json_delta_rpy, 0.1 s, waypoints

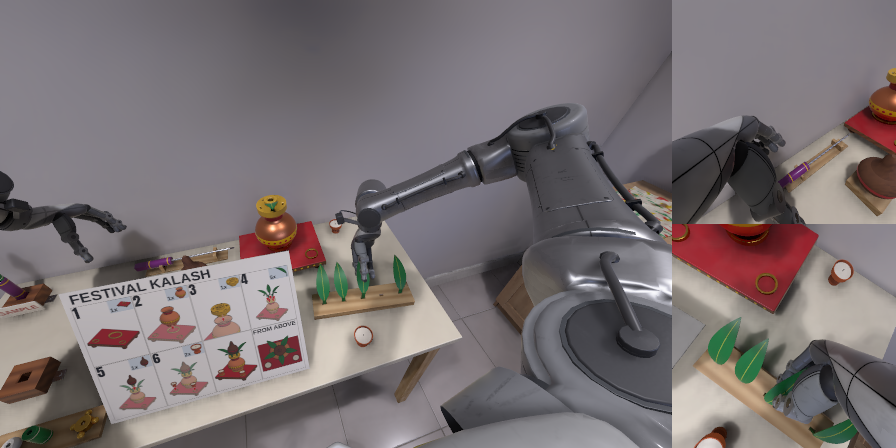R 492 -301 798, -70 22 -68, 67 -16 -73, 0, tips 17 43 134, 25 58 135, 6 58 135, -11 53 132. L 803 292 923, -22 -32 -92, -92 38 8, 99, tips 9 7 134, 25 -109 135, 6 -109 135, -12 -110 131. Base. Head -26 42. Camera 132 -37 1397, 66 -33 -67, -44 -90 0

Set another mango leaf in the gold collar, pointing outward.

{"right": {"position": {"x": 19.4, "y": 12.9, "z": 53.0}, "rotation": {"roll": -4.0, "pitch": -1.2, "yaw": 6.8}, "thumb": {"thumb_x": 1.0, "thumb_y": 12.0, "thumb_z": -3.9}, "index": {"index_x": -2.0, "index_y": -7.1, "index_z": -2.0}, "middle": {"middle_x": -0.3, "middle_y": -4.3, "middle_z": -1.8}, "ring": {"ring_x": 0.0, "ring_y": 0.7, "ring_z": 0.0}}, "left": {"position": {"x": -0.2, "y": 0.8, "z": 0.5}, "rotation": {"roll": -0.1, "pitch": 0.0, "yaw": 0.0}, "thumb": {"thumb_x": -0.5, "thumb_y": 0.2, "thumb_z": 0.3}, "middle": {"middle_x": 0.0, "middle_y": -0.4, "middle_z": -0.9}}, "head": {"pan": 0.1, "tilt": 0.0}}
